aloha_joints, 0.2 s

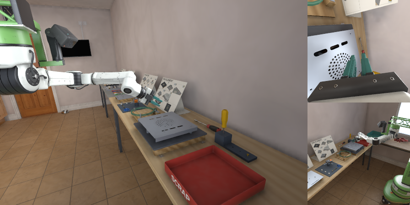R joints -72 81 93 101 -45 -44 44, 942 160 199, 82 0 -57, 57 0 82, 19. Torso joints 456. Base. Camera 560 -670 479, 37 88 -29, 91 -40 -5
[-1.248, 1.420, 1.621, 1.763, -0.783, -0.763, 0.767, 0.20, 0.456, 0.000, 0.000, 0.000]

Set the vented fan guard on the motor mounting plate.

[-1.249, 1.420, 1.622, 1.763, -0.784, -0.762, 0.767, 0.20, 0.456, -0.055, 0.000, 0.001]
